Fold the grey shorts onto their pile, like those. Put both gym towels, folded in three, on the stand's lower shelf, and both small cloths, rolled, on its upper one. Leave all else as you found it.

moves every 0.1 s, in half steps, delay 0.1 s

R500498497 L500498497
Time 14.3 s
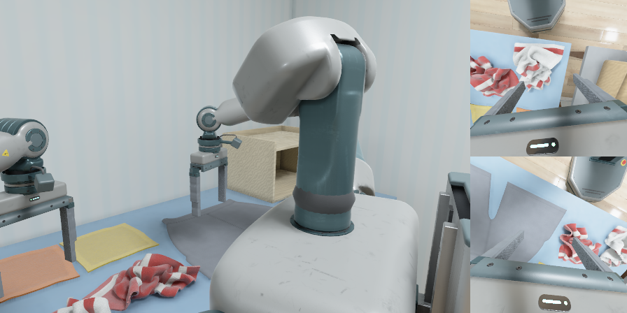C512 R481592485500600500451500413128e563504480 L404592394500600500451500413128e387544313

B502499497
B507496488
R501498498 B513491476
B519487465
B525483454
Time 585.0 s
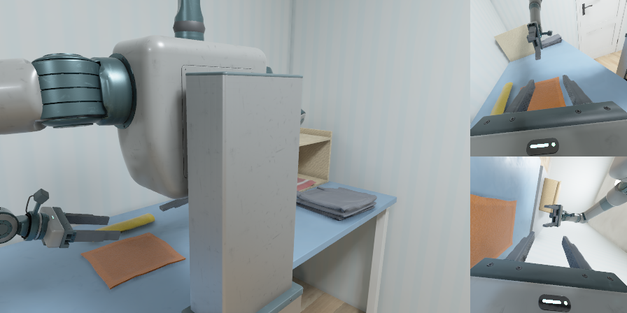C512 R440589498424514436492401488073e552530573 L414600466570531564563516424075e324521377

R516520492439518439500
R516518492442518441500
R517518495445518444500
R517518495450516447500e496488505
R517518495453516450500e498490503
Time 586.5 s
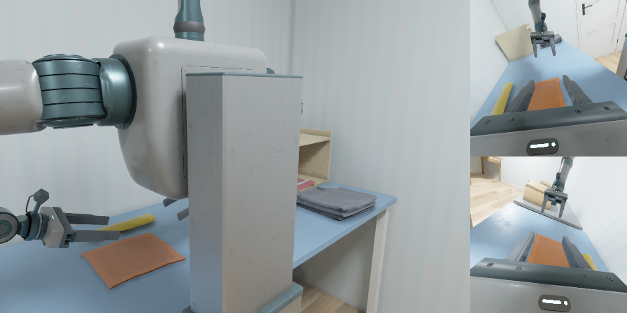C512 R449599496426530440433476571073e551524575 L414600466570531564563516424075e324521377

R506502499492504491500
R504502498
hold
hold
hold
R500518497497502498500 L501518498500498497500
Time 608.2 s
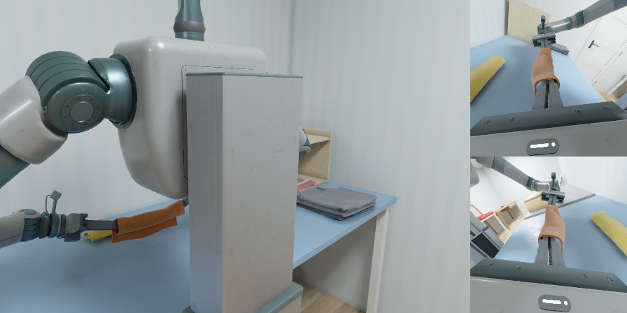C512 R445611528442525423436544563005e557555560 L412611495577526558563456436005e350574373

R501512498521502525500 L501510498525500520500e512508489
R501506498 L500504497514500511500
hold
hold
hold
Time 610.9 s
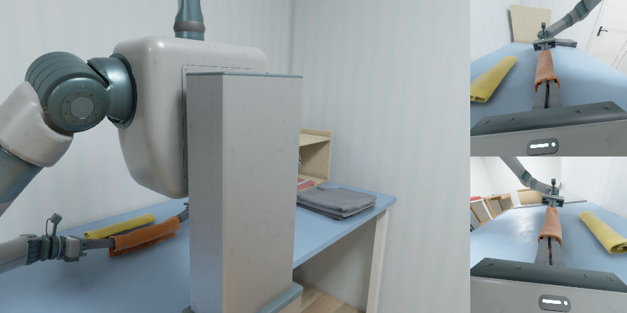C512 R439629535437523426430524568005e548567556 L405629502574523563567476430005e360585379

R481512521 L479514519503500502500
R481512521503500502500 L482512519
R482512519503502502500 L482512519505500504500
R483510518505502504500 L483510518
R482510516 L483510518503500505500
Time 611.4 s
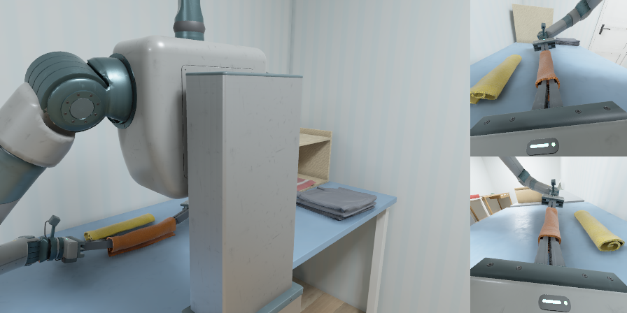C512 R435632540436523427430522568005e542571556 L402632507574523564568478430005e361586384

R483508515505500504500 L483508515503498505500
R488506511 L488506511
hold
hold
hold
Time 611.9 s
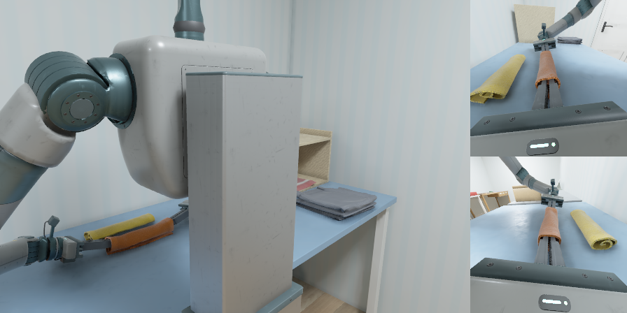C512 R432634542435523427430520569005e538572556 L399634509573523565569481430005e361587387

hold
L500500497500500500510
L498500496500500500506
L498498496
L498496496
L497496495
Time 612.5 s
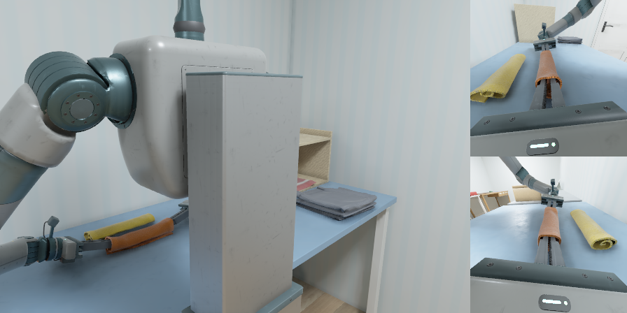C512 R432634542435523427430520569005e538572556 L399634509573523565569481430011e361587387

L493496492
L492496491
L492496488
L492496488
L492496491
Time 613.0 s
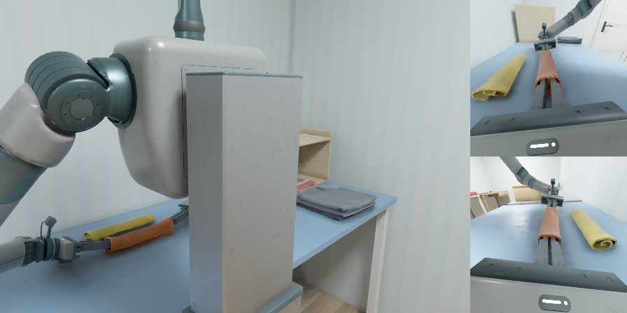C512 R432634542435523427430520569005e538572556 L397634508573523565569481430011e361587386

L495496493
hold
hold
L500498497500500500497
L500498497500500500497
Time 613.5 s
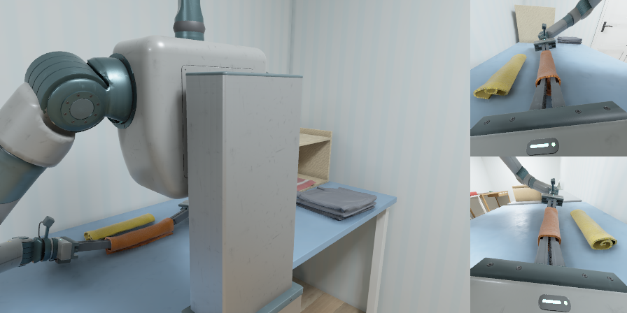C512 R432634542435523427430520569005e538572556 L396633507573523565569481430011e360586385

L500498497500500500497
hold
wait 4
R501498498500500500510 L500498497
R503496500500500500507
hold
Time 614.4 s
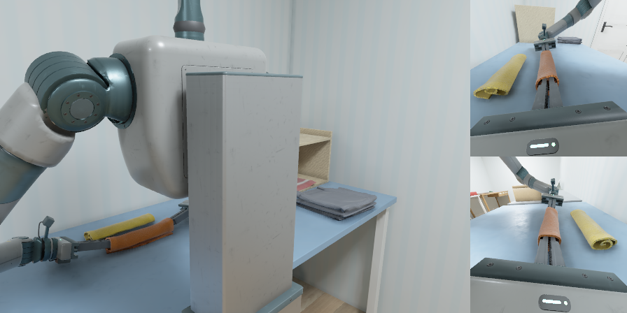C512 R432634542435523427430520569013e538572556 L396633507573523565569481430005e360586385

R503496502
R506496505
R511496509
R514496511
R514496511
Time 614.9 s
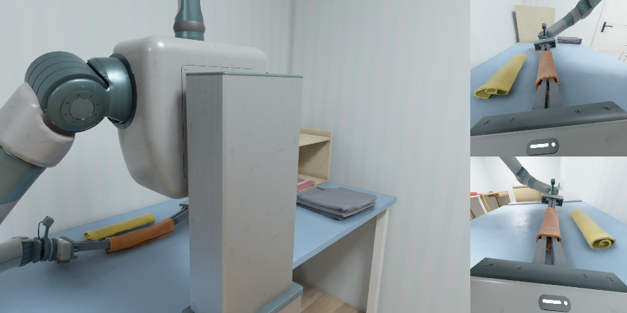C512 R433634543435523427430520568012e538572556 L396633507573523565569481430005e360586385

R513496513
R513494513
R514494514
R516494512
R516496512
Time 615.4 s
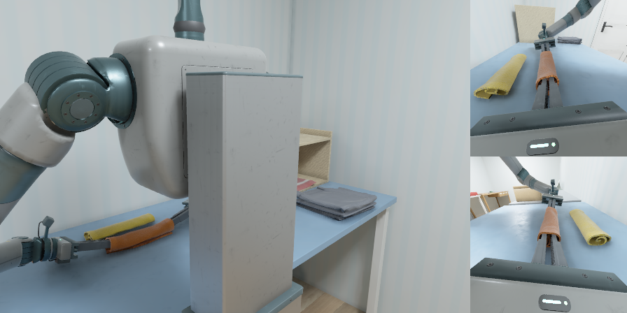C512 R435633546435523427430520569012e539571556 L396633507573523565569481430005e360586385

R514496511
R513496513
R513496513
R513496513
R514496511
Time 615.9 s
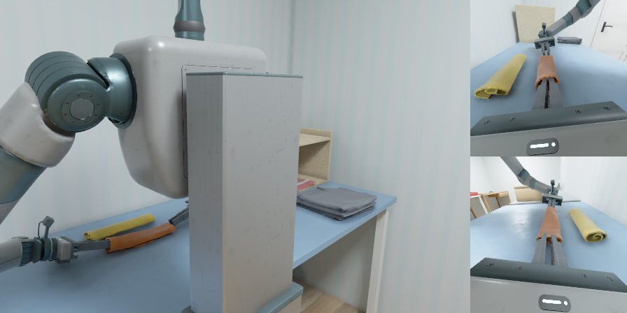C512 R438633549435523427430520569012e540570557 L396633507573523565569481430005e360586385

R514494511
R514494511
R509496507
hold
hold
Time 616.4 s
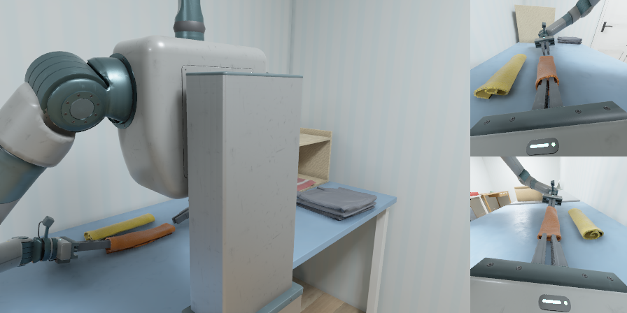C512 R441632552435523427430520569012e540569557 L396633507573523565569481430005e360586385

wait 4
R500498497
hold
hold
R500496497505500504520
R501496498509500507540
R504496498514500508500
R506498499515502510524
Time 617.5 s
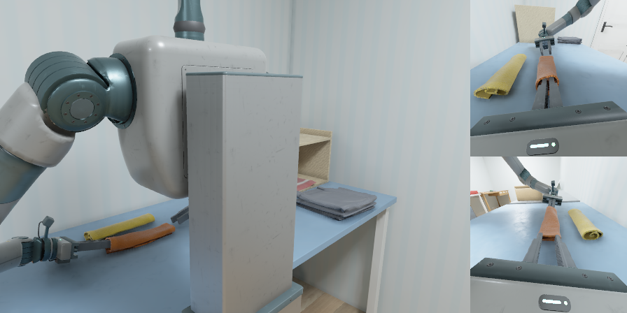C512 R441632552435523428429517569048e541569557 L396633507573523565569481430005e360586385

R504496498515502510500
R504496498515502510520
R503496500515500510500
R503496500514500508500
hold
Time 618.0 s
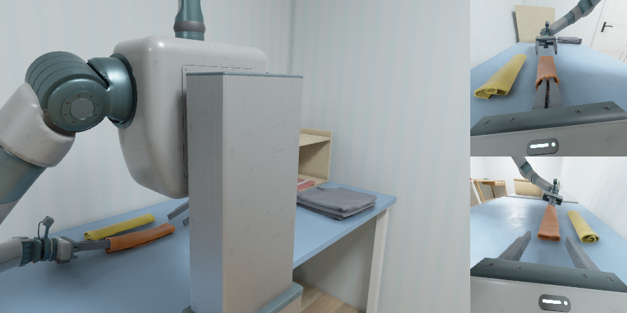C512 R442632552433527431429505571092e545568556 L396633507573523565569481430005e360586385

R501496498505500504500
R501498498
hold
hold
L500498497511500512500
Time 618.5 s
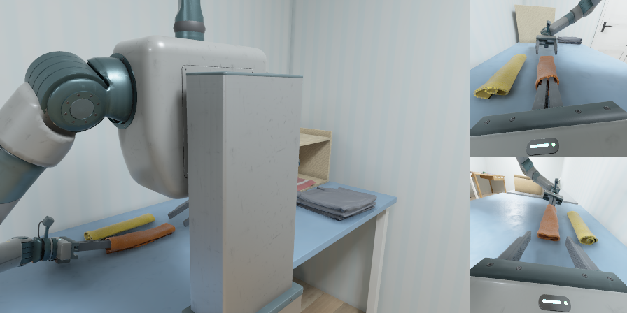C512 R442632553432527432429500571092e547568556 L396633507573523565569481430005e360586385

L500498497521500522500
L500498497529498531500
L498496496531498535500
L500496497530498537500
L500496497528498538500
